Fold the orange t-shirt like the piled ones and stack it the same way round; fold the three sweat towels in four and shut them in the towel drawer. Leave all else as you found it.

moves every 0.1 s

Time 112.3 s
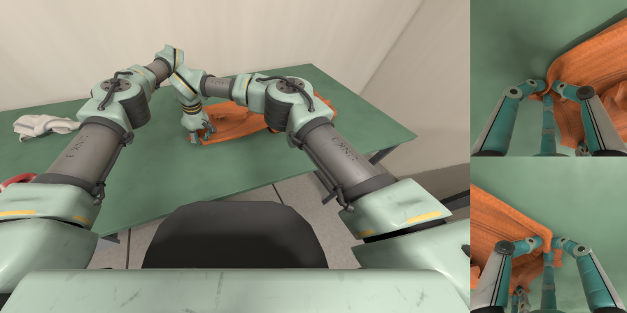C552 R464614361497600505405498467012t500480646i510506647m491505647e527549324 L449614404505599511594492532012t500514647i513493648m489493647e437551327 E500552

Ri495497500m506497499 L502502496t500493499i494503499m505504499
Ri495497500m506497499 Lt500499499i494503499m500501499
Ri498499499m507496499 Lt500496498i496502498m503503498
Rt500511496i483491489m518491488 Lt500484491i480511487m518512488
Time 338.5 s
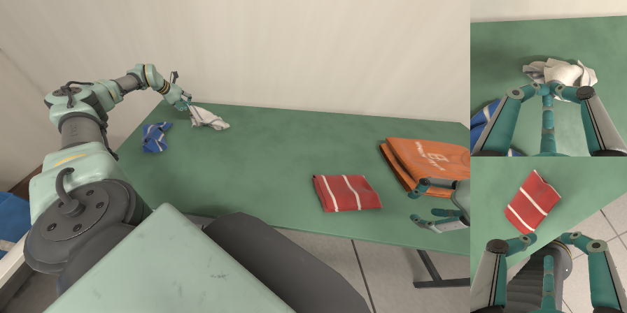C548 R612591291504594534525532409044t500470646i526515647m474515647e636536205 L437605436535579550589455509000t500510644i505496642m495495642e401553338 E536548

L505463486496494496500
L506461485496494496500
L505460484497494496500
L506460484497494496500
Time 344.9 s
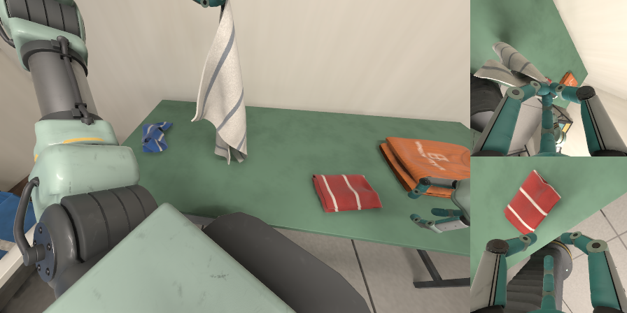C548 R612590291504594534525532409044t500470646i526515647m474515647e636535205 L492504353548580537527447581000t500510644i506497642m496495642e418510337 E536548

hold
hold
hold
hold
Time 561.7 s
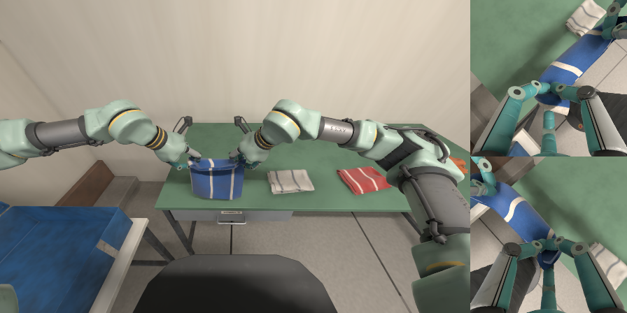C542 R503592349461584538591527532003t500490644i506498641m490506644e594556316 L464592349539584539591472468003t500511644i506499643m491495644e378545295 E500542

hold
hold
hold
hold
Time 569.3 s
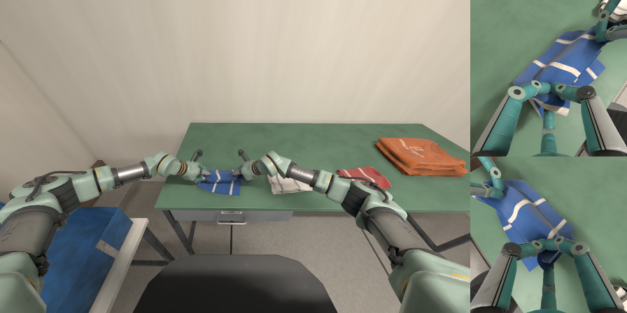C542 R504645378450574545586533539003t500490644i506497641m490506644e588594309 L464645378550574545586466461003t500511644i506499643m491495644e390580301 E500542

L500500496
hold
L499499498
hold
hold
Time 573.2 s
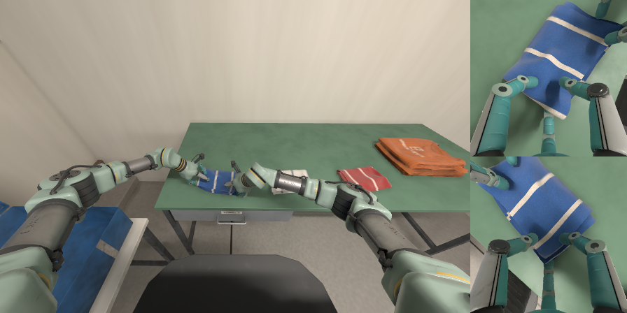C542 R499654368465583543593527523040t500472647i524514647m475514647e582598309 L460654380550583525576473441041t500528647i525486647m475486647e398581307 E500542

hold
R501496498499499499500 L500497498
L500497497499500501500
R501497497498499499500 L500496497
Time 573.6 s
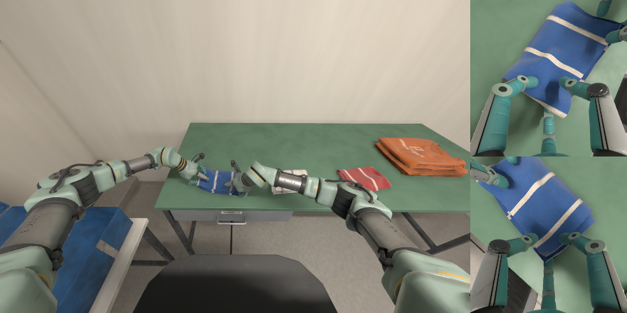C542 R499654367465584542593527524040t500472647i524514647m476514647e582597310 L460654380549584524576473441041t500528647i525486647m475486647e398580307 E500542

R503497496 L497496497500500501500
R505497494 L494497497
R510497492 L489497496
R514498489 L485497496
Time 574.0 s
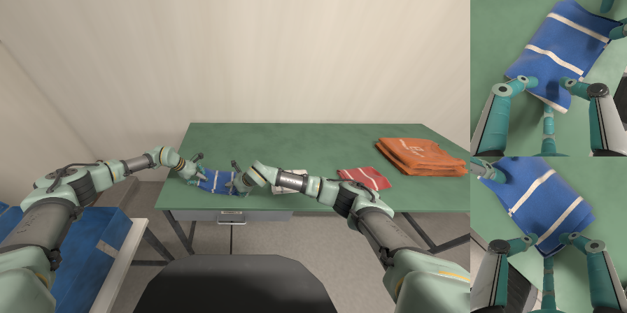C542 R501653366466585540593527524040t500472647i524514647m476514647e583596310 L458653379548584524576473441041t500528647i525486647m475486647e397579307 E500542

R519498487 L480498495
R521498485 L476498495
R522498484 L475498495
R522498484 L475497495
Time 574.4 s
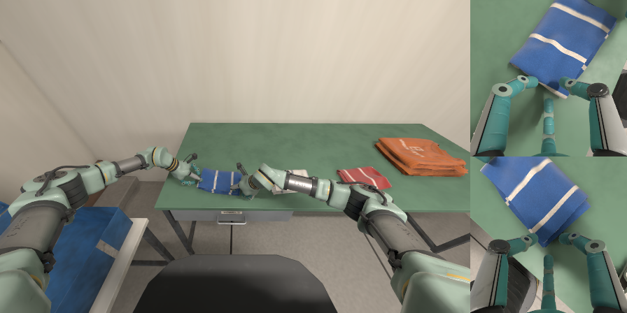C542 R507653362466585540593526524040t500472647i524514647m476514646e590596307 L450653378548584524576473441041t500528647i525486647m475486647e393579304 E500542

R521498486 L477497496
R519497488 L479497496500500501500
R516493490500498499500 L483493497499498501500
R514487491499496499500 L486487497499496502500
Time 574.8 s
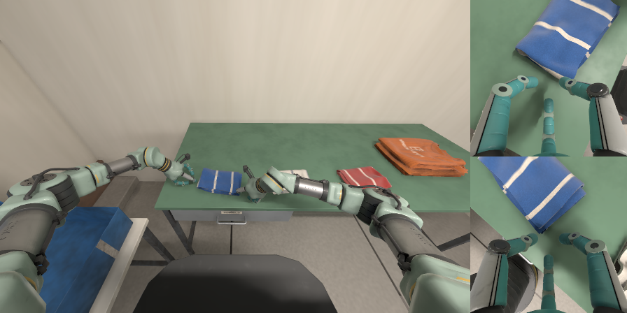C542 R513652358466585540593526524040t500472647i524514647m476514646e597595304 L443652378548585524577473441041t500528647i525486647m475486647e390578302 E500542

R512479493498495498500 L488479498499495503500
R512473493498494498500 L489472498499494503500
R510468494498494498500 L490467498499494503500
R509466494498494498500 L491465498498494503500e493474500
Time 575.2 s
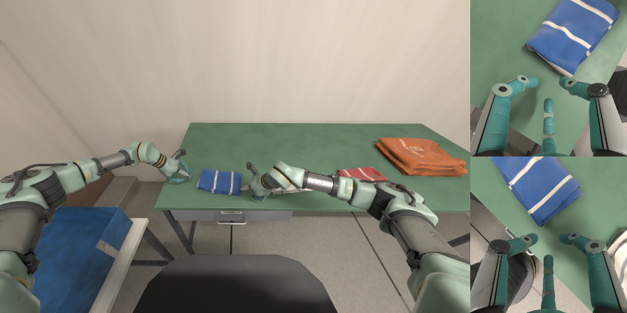C542 R517645356465586537592525530040t500472647i524514647m476514646e601589304 L439645377543586526581475447041t500528647i525486647m475486647e386573300 E500542

R508468496497494498500 L493468497498494503500
R506473496497494498500 L494473498498494502500
R505483498 L497483498
R503491498
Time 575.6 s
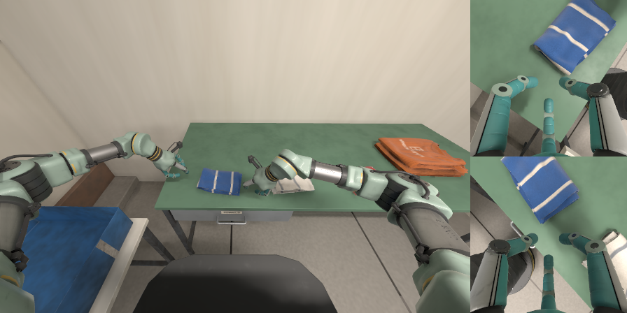C542 R519636355465588532591524535040t500472647i524514647m476514646e603582306 L436636377540588527585476453041t500528647i525486647m475486647e383566300 E500542

L500496499500499501500
hold
hold
hold
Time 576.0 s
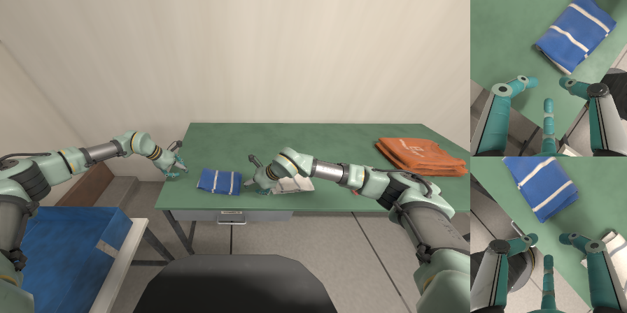C542 R519635355465588531591524535040t500472647i524514647m476514646e603581306 L436636377539588527585477453041t500528647i525486647m475486647e383565300 E500542

hold
B499497500
B496490500
B492479500
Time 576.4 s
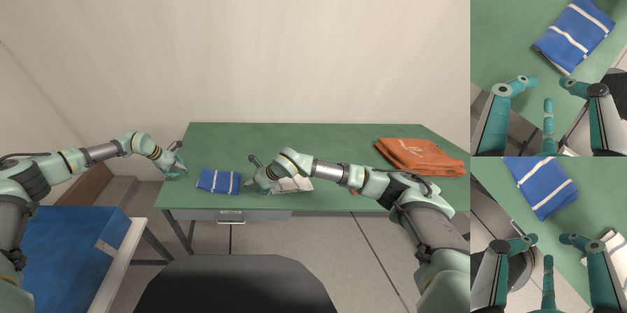C542 R520636354465588531591523535040t500472647i524514647m476514646e604581305 L437636377539588527585476453041t500528647i525486647m475486647e384565299 E500542

B487468501
B483458501
B480450501
B477444500
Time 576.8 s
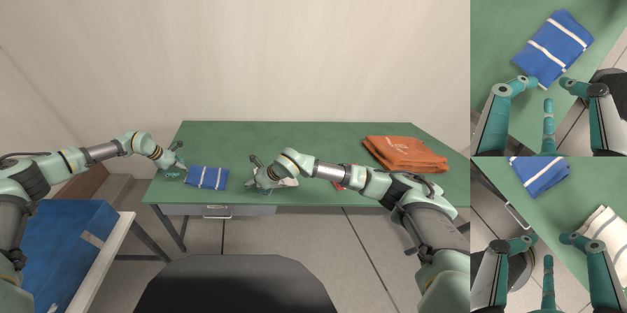C542 R520635354465588532591524535040t500472647i524514647m476514646e602581306 L437635377539588527585477453041t500528647i525486647m475486647e381565301 E500542

B476440501
B476439501
B476441501
L500499499 B477445501
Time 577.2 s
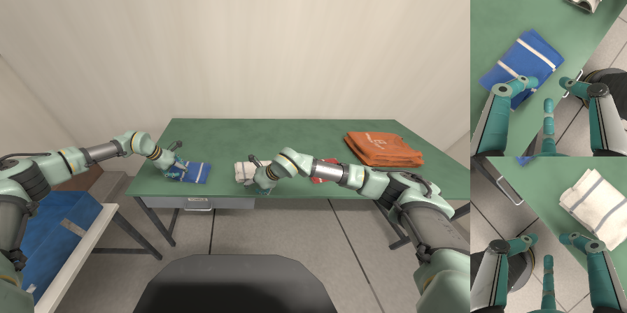C542 R519636355465588531591524535040t500472647i524514647m476514646e600581307 L436635377539588527585477453041t500528647i525486647m475486647e380565301 E500542

B480450501
B483457500
B486466500
R497499500 B491476500
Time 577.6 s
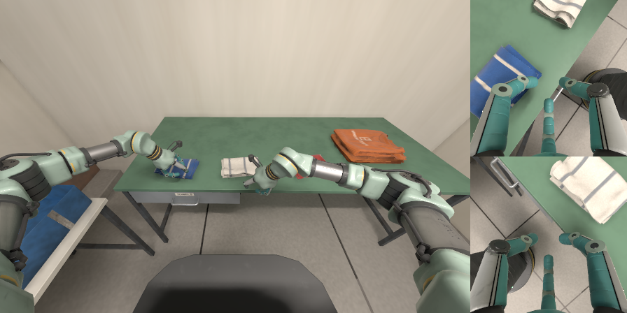C542 R518636355464588532590524535040t500472647i524514647m476514646e600581307 L435635378538588527585477453041t500528647i525486647m475486647e380565301 E500542

B495488500
hold
hold
hold
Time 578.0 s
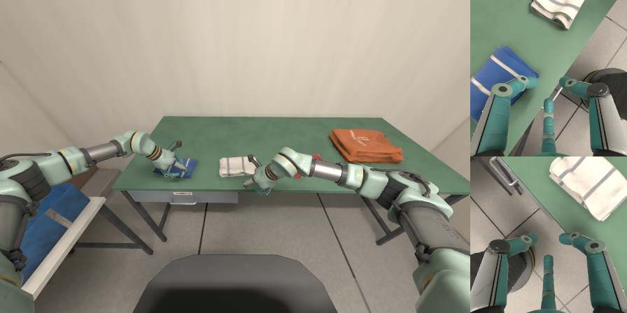C542 R519636355465588531591524535040t500472647i524514647m476514646e603581306 L436636377539588527585477453041t500528647i525486647m475486647e384565300 E500542

hold
hold
hold
hold
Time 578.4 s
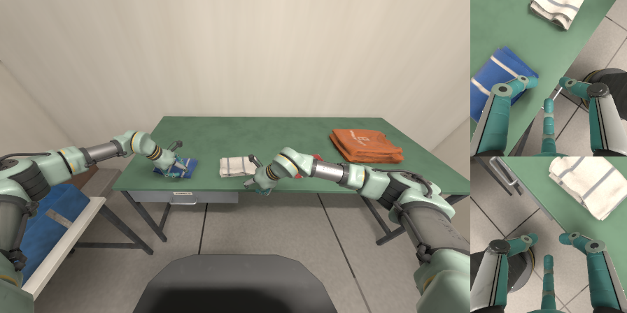C542 R519635355465588531591524535040t500472647i524514647m476514646e603581306 L436635377539588527585477453041t500528647i525486647m475486647e383565300 E500542

hold
L499500498500499499500
L498502492500493497500t500504500i503498500m497498500
L497506485501486494500
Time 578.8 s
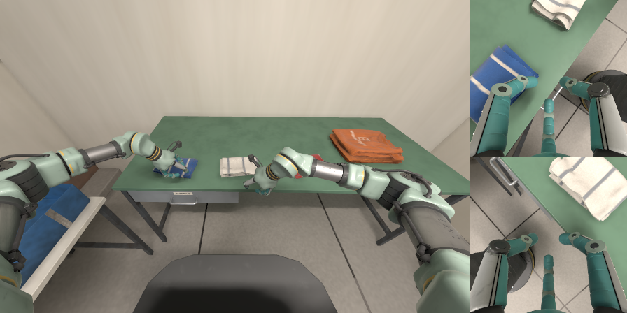C542 R519636355465588531591524535040t500472647i524514647m476514646e604581306 L436636376539588528587475457044t500530647i526485647m474485647e383565299 E500542

L495510478501480492500
L494512473502477491500
L493514469501477490500
L493515467501477490500
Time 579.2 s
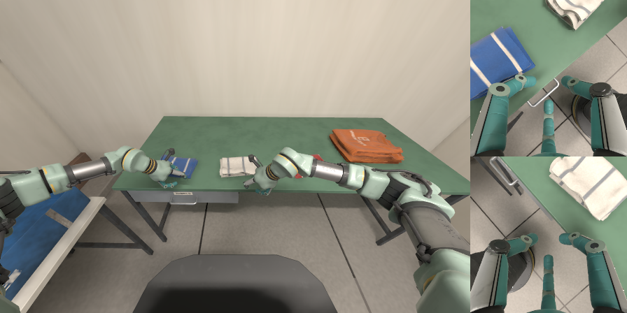C542 R519635355465588531591524535040t500472647i524514647m476514646e604581306 L434641368539583539592467479048t500532647i527484647m472484647e375568290 E500542

R501499499 L492517466501477490500
L493518467501477490500
L493519469502477490500
L494519473502477490500
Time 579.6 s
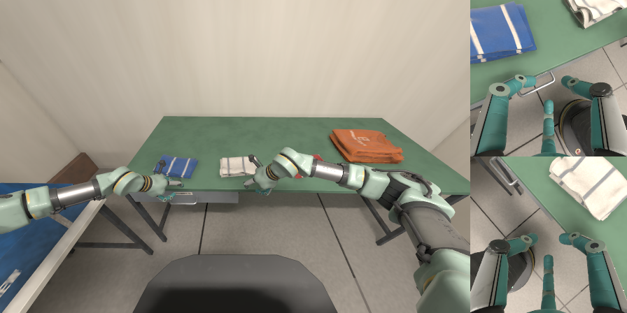C542 R519635355465588531591524535040t500472647i524514647m476514646e604581306 L431647359536579550590457502048t500532647i527484647m472484647e369574279 E500542

L495520478501477490500
L495521484501478490500
L496523491503483493500
L497524496505489497500
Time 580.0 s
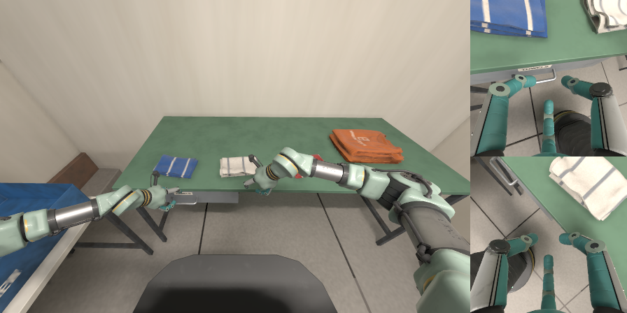C542 R519635355465588531591524535040t500472647i524514647m476514646e604581306 L429654354531574560583449521048t500532647i527484647m472484647e367582271 E500542

L499526500506495500500
L500527502507497502500e512539488
L500529503507498502500e518554478
L499532503507498502500e525566468
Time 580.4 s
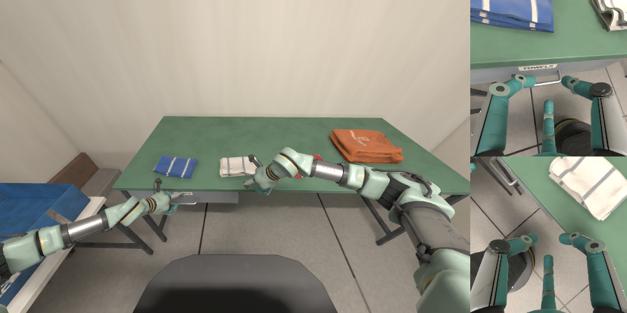C542 R519636355465588531591524535040t500472647i524514647m476514646e603581306 L429664356528570566583448520048t500532647i527484647m472484647e370593267 E500542

L497534503507498502500e531569465
L496534503507497502500e536565466
L496533503507497503500e539558469
L496530503507497503500e540550474
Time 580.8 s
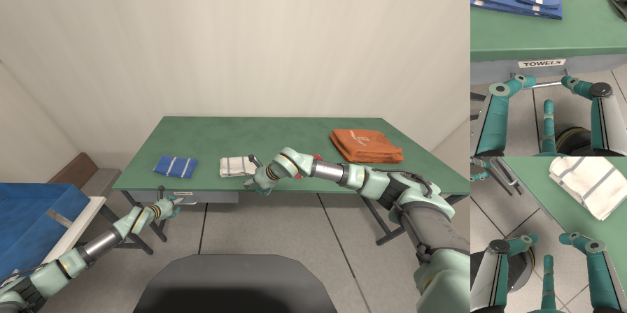C542 R519635355465588531591524535040t500472647i524514647m476514646e604581306 L428675358525565571584448518048t500532647i527484647m472484647e380614256 E500542

L498525503507497503500e539543478
L499521502507497502500e538537480
L499514501506497502500e529527486
Le518515492
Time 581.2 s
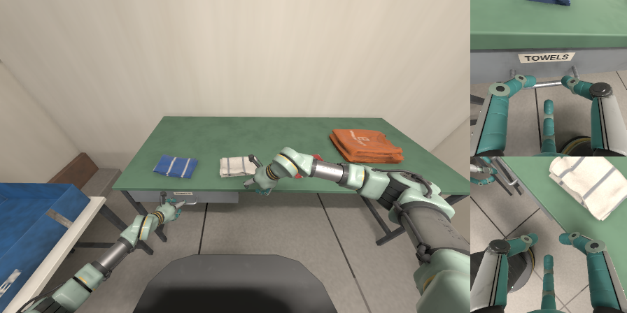C542 R519635355465588531591524535040t500472647i524514647m476514646e603581306 L427681359522561576585449516048t500532647i527484647m472484647e392626249 E500542

hold
hold
hold
L501501502t500498500i498501500m502501500
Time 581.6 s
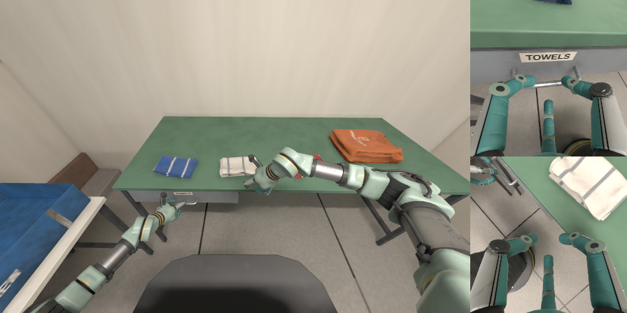C542 R519636355465588531591524535040t500472647i524514647m476514646e603581306 L427682359521560577585450517048t500532647i527484647m472484647e394628248 E500542

L503504506t500496499i495503498m505503498e509505507
L504507510t500499500i499501500m502501500e514508510
L505509512e516508513
L504510513t500501500e514505516
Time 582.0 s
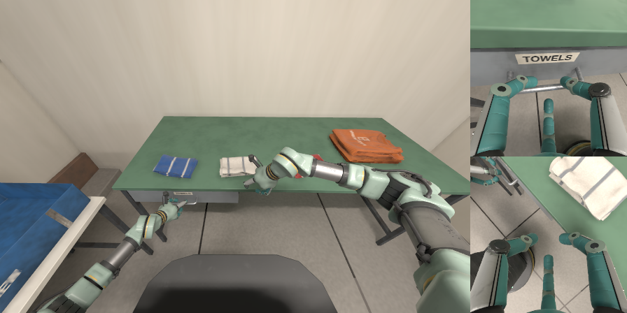C542 R519635355465588531591524535040t500472647i524514647m476514646e603581306 L428685362521560577585450517044t500530647i526486647m474485647e397630250 E500542

L504510513e512503517
L503508510e509501515
L503505508e507501512
L502503504e504500508
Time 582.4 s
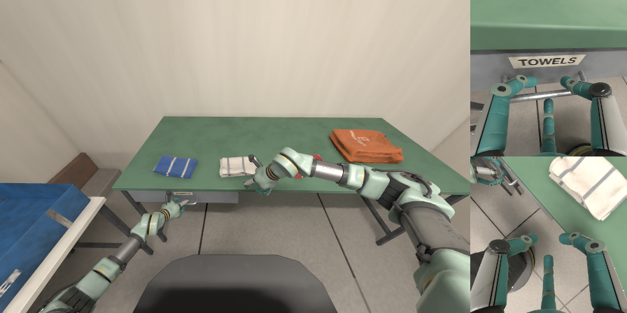C542 R519636355465588531591524535040t500472647i524514647m476514646e603581306 L429688365521560577585449517044t500530646i526485647m474485647e400631254 E500542

Le503500506
hold
Lt500496500i496502500m505503500
Li495503500
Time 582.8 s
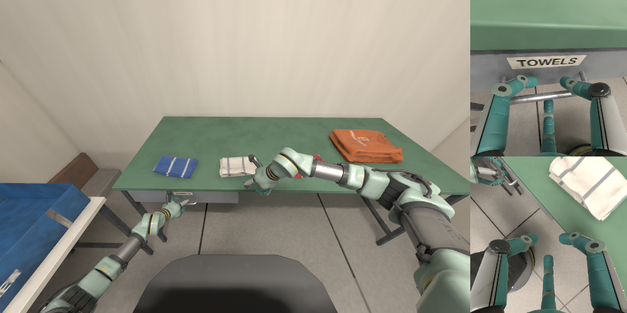C542 R519636355465588531591524535040t500472647i524514647m476514646e603581306 L429688366521560577585450517040t500528646i524486647m476486647e400631255 E500542

Lt500496500m505503499
Lt500496500i495503499m505503499
Lt500496500i495503500m505503500
Lt500496500i495502500
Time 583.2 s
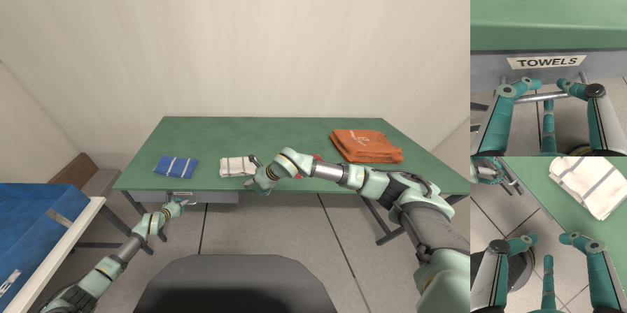C542 R519636355465588531591524535040t500472647i524514647m476514646e603581306 L429688366521560577585450517027t500523646i518490647m482490647e400631255 E500542

Lt500496500i496502500m504502500
Lt500496500i495503500m505503500
Lt500496500i496503500m505503500
Lt500496500i495503500m505503500
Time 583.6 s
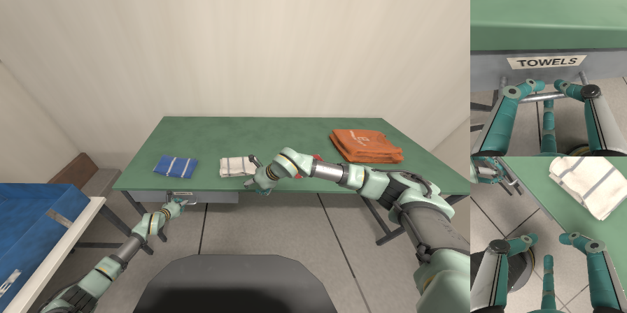C542 R519636355465588531591524535040t500472647i524514647m476514646e603581306 L429688366521560577585450517016t500518646i513493647m487493647e400631255 E500542

Lt500496500i495503500m505503500
Lt500495500i495503500m505503500
Lt500495500i495503499m505503499
Lt500495500i495503500m501501499
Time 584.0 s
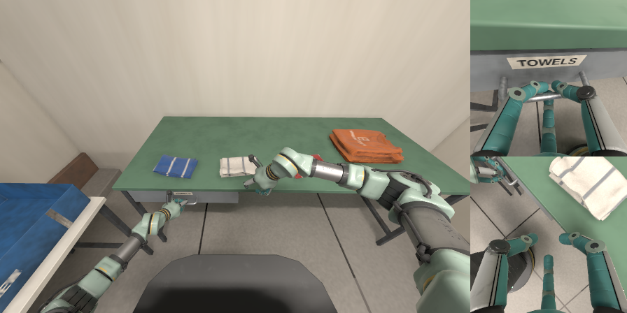C542 R519636355465588531591524535040t500472647i524514647m476514646e603581306 L429688366521560577585450517006t500514647i508496647m491495648e400631255 E500542

Lt500494500i495502500m500500499
Lt500494500
Lt500493499i498501499
Lt500493496i492505495m509505495
Lt500481488i477514482m524514483
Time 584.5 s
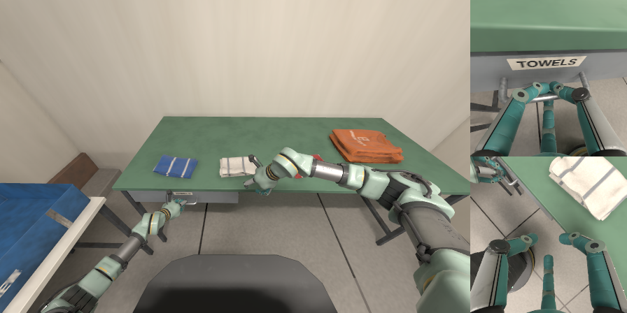C542 R519636355465588531591524535040t500472647i524514647m476514646e603581306 L429688366521560577585449517002t500509648i505497647m490494647e400631255 E500542

Lt500471478i466520466m535521468
Lt500469476i464521461m537522463
hold
Lm535520464
hold
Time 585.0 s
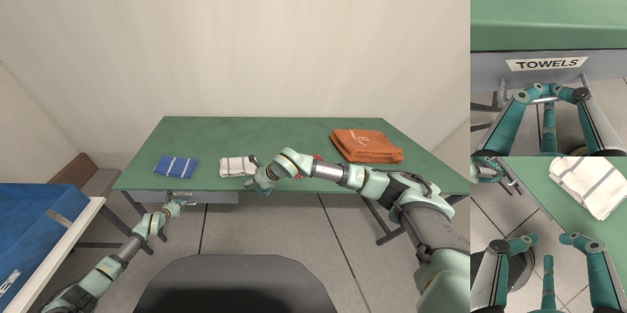C542 R519636355465588531591524535040t500472647i524514647m476514646e603581306 L429689366521560577585449517000t500507645i502498646m493497646e401631255 E500542

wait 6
L500497494
L500497490
L500497485
L500497481
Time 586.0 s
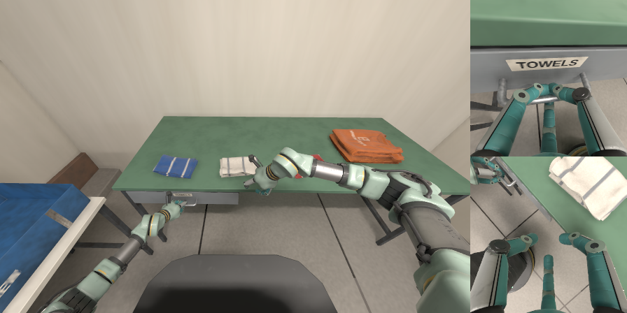C542 R519636355465588531591524535040t500472647i524514647m476514646e603581306 L429689364521560577585450517000t500507645i502498646m493497646e400631253 E500542

L500497478e499504481
L500497475e502506477
L500497472e505508473
L500497469e507508469
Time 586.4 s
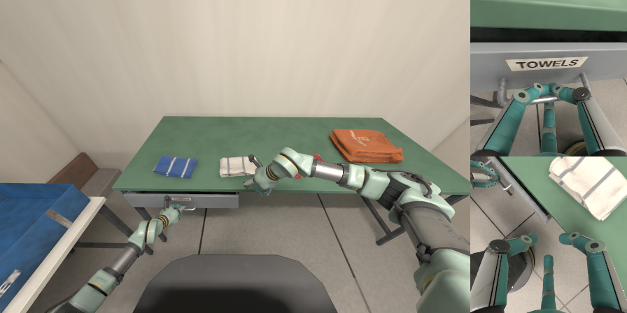C542 R519636355465588531591524535040t500472647i524514647m476514646e603581306 L429689357521560577585449517000t500507645i502498646m493497646e401633246 E500542

L500497466e508508466
L500497463e508507464
L499497461e507505462
L499497460e509504461
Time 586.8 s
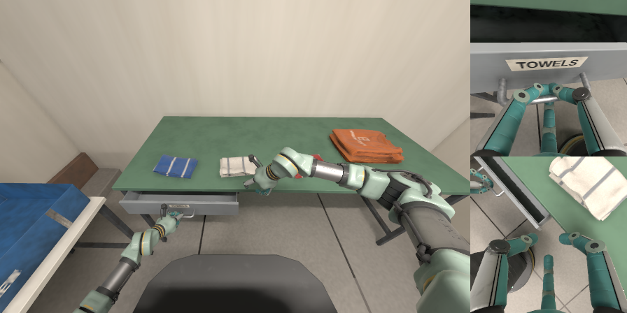C542 R519636355465588531591524535040t500472647i524514647m476514646e603581306 L429688347521560577585450517000t500507645i502498646m493497646e403635234 E500542

L499497459e510503460
L500497459e512502460
L500497459e509499461
L500497460e509498463
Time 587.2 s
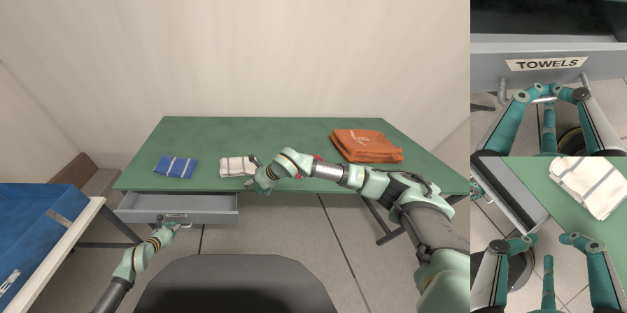C542 R519636355465588531591524535040t500472647i524514647m476514646e603581306 L429688334521560577585449517000t500507645i502498646m493497646e407636221 E500542

L499497462e509497465
L499497464e508496467
L499497467
L500497471
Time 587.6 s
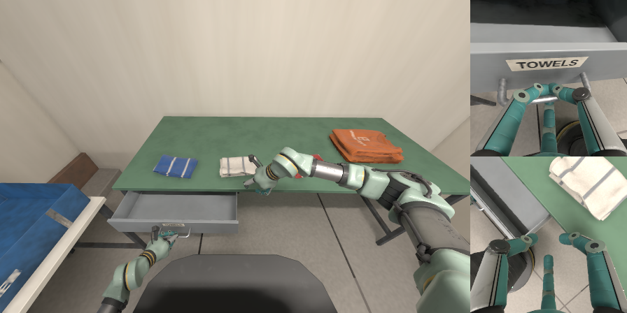C542 R519635355465588531591524535040t500472647i524514647m476514646e603581306 L428688323521560577585450517000t500507645i502498646m492497646e409635210 E500542

L500497475
L500497480e503495484
L500497486e503497489
Le502499494
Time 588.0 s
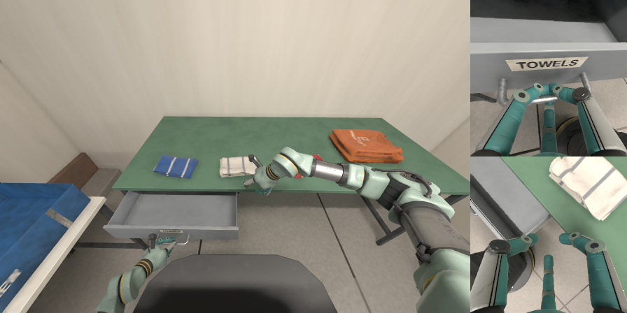C542 R519635355465588531591524535040t500472647i524514647m476514646e603581306 L428689317521560577585450517000t500507645i502498646m492497646e410633204 E500542

hold
hold
hold
L500497494
L500497490
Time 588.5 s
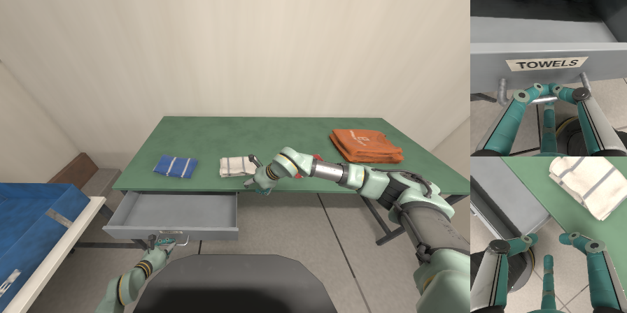C542 R519635355465588531591524535040t500472647i524514647m476514646e603581306 L428688316521560577585450517000t500507645i502498646m492497646e410633203 E500542

L500497485
L500497482
L500497481e501494486
L500497481e503494485
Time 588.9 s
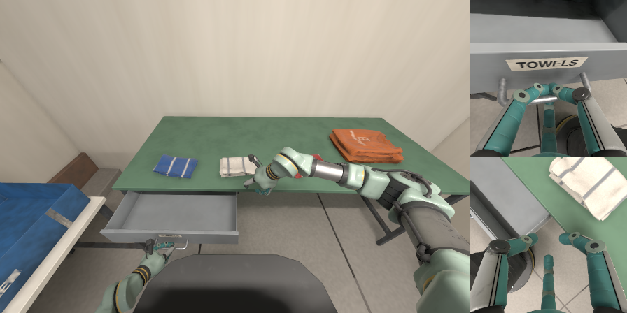C542 R519635355465588531591524535040t500472647i524514647m476514646e603581306 L428688312521560577585450517000t500507645i502498646m492497646e410631199 E500542

L500497483e505496487
L500497486e506497489
L500497490e504498493
Le503499496
